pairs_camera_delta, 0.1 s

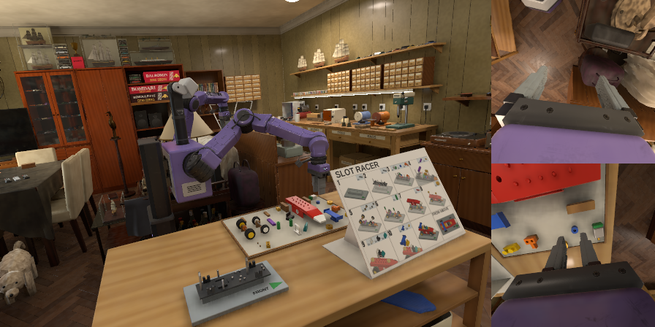R 318 116 1159, 9 97 24, -37 -19 91, 28. L -136 -233 1830, 9 97 24, -39 -19 90, 94. Base. Camera 492, -9 -97 -24

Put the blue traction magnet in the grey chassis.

R: position x=+3 y=+6 z=+7 rotation rx=+0.2 ry=+0.0 rz=-0.2 | L: position x=+0 y=+0 z=+0 | base forward=+0 left=+0 turn_left=+0.0
